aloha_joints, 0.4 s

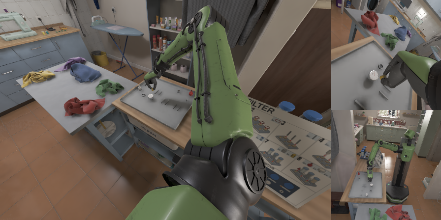R joints -50 132 78 20 114, 572 -459 102, -2 -10 -99, 95 32 -5, 3, tips 15 33 124, 16 57 125, 6 45 62, -10 43 56. Torso joints 630. Base. Head -49 48. Camera 102 -60 563, 44 -50 -75, -75 -66 0
[-0.875, 2.301, 1.370, 0.352, 1.985, 0.03, 0.015, 0.033, 0.124, 0.016, 0.057, 0.125, 0.006, 0.045, 0.062, -0.010, 0.043, 0.056, 0.630, 0.000, 0.000, 0.000, -0.850, 0.845]

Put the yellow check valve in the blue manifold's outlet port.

[-0.875, 2.298, 1.370, 0.351, 1.983, 0.00, 0.016, 0.042, 0.121, 0.017, 0.049, 0.122, 0.006, 0.045, 0.062, -0.010, 0.043, 0.055, 0.630, 0.000, 0.000, -0.025, -0.849, 0.845]
